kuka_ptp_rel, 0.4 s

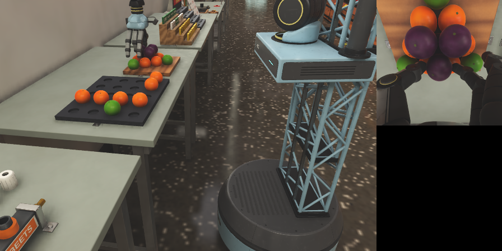R joints 44 48 16 86 -16 49 -97, 699 -416 914, 0 0 -100, 25 97 0, 52, tips 0 -39 176, 30 95 176, 0 36 178, -30 95 176. Torso joints 519. Camera 448 1068 1318, 1 -86 -51, -100 0 -2

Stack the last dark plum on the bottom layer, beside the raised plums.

PTP_REL {A1 -0.04, A2 0.19, A3 -0.05, A4 -0.06, A5 -0.04, A6 -0.12, A7 0.02}
GRIP(57.7)
SET_thumb({thumb_x 0.0, thumb_y -5.1, thumb_z 0.2})
SET_middle({middle_x 0.0, middle_y 5.2, middle_z 0.3})
